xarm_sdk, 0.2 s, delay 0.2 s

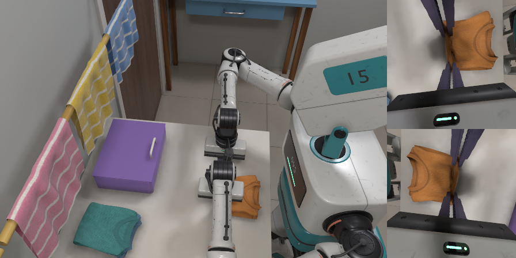R 319 -123 22, 3 17 -98, 99 -15 0, 8. L 337 -19 21, -3 -17 -98, -99 16 0, 7. Base. Camera 431 574 1054, -1 -67 -74, -100 3 0
right.set_servo_cartesian([318.7, -123.2, 21.7, 179.9, -10.1, 81.2])
right.set_gripper_position(56)
left.set_servo_cartesian([336.8, -18.9, 20.7, -179.9, -10.2, -99.0])
left.set_gripper_position(48)
base.move(0.0, 0.0, 0.0)

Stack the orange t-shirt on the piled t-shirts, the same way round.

right.set_servo_cartesian([325.6, -121.3, 54.9, 179.2, -10.1, 81.3])
right.set_gripper_position(52)
left.set_servo_cartesian([344.2, -16.8, 54.6, -179.3, -10.1, -99.1])
left.set_gripper_position(32)
base.move(-0.1, 0.0, 0.0)
